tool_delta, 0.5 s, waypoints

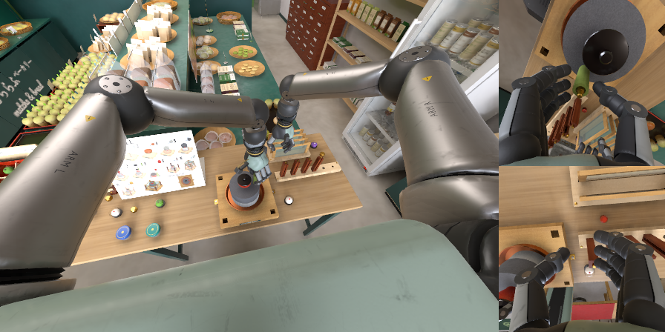R 142 614 510, 1 100 0, 98 -1 19, 34, tips 0 -27 145, 23 25 146, 0 25 146, -23 25 146. L 28 600 349, 6 100 -8, -65 10 75, 31, tips 0 25 145, 23 -23 146, 0 -24 146, -23 -23 146. Base. Camera 803, 0 84 55, 100 0 0

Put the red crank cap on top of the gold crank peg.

R505536573497500500501t500500500i500500500m500500500r500500500 L529518443498500502501t500500500i500500500m500500500r500500500 B500500500
